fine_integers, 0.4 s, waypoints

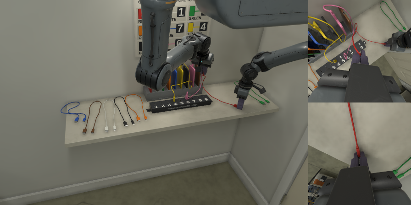R 327 -306 793, 0 0 -100, 72 -70 0, 7. L 405 -99 994, 35 -36 -86, -71 -70 1, 6. Base. Camera -553 434 1514, 80 -23 -56, -27 -96 1
32664,-30624,79266,28934,12206,-62,709,40472,-9912,99403,26290,-10934,7075,633,0,0,0

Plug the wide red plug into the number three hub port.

33257,-29057,84439,29170,13026,842,2,40473,-9910,99409,26294,-10922,7085,36,-5,-1,0
